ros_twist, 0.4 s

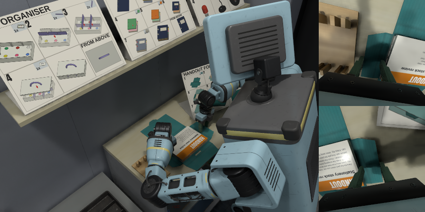R 381 -227 30, 1 5 -100, -23 -97 -5, 46. L 452 61 28, -2 -4 -100, -25 -97 5, 46. Base. Camera -24 754 1063, 45 -63 -63, -84 -54 -6

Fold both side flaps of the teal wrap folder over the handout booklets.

right_twist: {linear: {x: 0.009, y: 0.037, z: 0.061}, angular: {x: 0.04, y: 0.00, z: -0.01}}
right_gripper: {position: 0.045}
left_twist: {linear: {x: -0.011, y: -0.036, z: 0.062}, angular: {x: -0.05, y: 0.02, z: 0.01}}
left_gripper: {position: 0.045}
cmd_vel: {linear: {x: 0.000, y: 0.000}, angular: {z: 0.000}}
